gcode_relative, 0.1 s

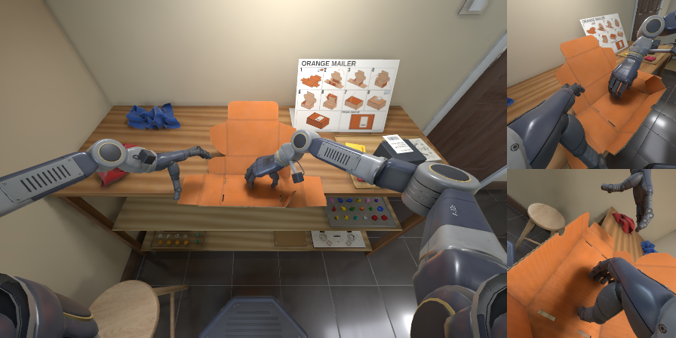R 525 -32 818, 3 2 -100, 2 100 2, 62, tips 15 8 124, 21 85 126, 4 85 126, -13 85 121, -28 87 109. L 479 177 919, -17 -47 -86, -91 42 -5, 96, tips 15 36 106, 21 -130 107, 4 -130 108, -13 -131 105, -30 -124 85. Base. Head 0 50. Camera 111 1 1410, 64 0 -77, 0 -100 0

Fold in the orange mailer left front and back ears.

T1 G91 G1 X-0.7 Y0.0 Z-6.7
T2 G91 G1 X-0.6 Y-0.3 Z-4.4 A-3.3 B1.2 C3.8 S96.0
